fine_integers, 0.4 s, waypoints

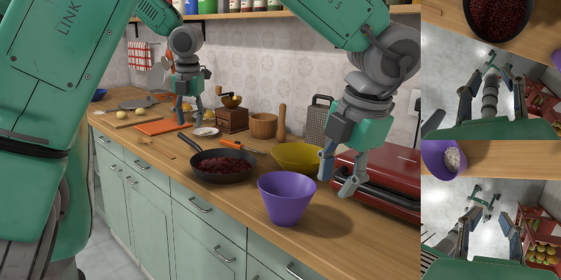R 488 -202 218, -4 21 -98, 14 -97 -22, 34. L 364 243 211, 2 8 -100, 76 -65 -4, 40. Base. Camera 140 -590 469, 30 89 -34, 94 -33 -2
48773,-20216,21793,-29146,-2060,438,3426,36396,24254,21098,-27889,-12917,-755,3989,0,0,0

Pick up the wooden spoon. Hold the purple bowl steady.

54636,-10033,19017,-27988,-3053,503,3426,34866,40514,17272,-24030,-18492,-1177,3990,-2,-8,0
